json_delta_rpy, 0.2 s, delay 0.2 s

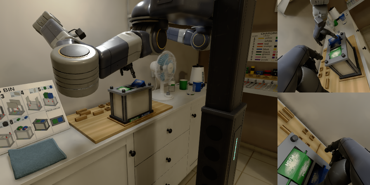R 417 24 284, 1 -22 -98, 100 -1 1, 64, tips 15 -7 124, 15 100 125, 6 44 74, -10 40 66, -22 39 60. L 342 287 354, 9 -30 -95, -30 90 -31, 63, tips 15 7 124, 16 -100 126, 7 -43 74, -10 -40 66, -22 -39 60. Base. Camera -317 658 449, 69 -67 -27, -70 -71 -2

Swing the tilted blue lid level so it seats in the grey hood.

{"right": {"position": {"x": 1.3, "y": -37.1, "z": 4.4}, "rotation": {"roll": -3.0, "pitch": 0.1, "yaw": 0.0}}}
